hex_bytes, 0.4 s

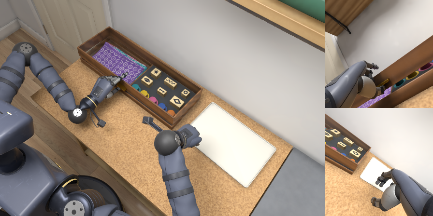R 92 938 407, 0 100 0, 71 0 71, 37, tips 15 20 125, 24 73 125, 6 73 126, -10 40 66, -21 39 59. L -158 1005 701, 53 56 64, -36 83 -43, 29, tips 15 -31 125, 21 -106 124, 6 -44 75, -10 -40 66, -21 -39 59. Base. Camera 1081, 2 86 51, 100 -2 0

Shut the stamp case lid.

8008008008008008009C080080080080080080080080080080080080080080080080284F82D800800800B79800800800800800800800800800800800800800800800800800800
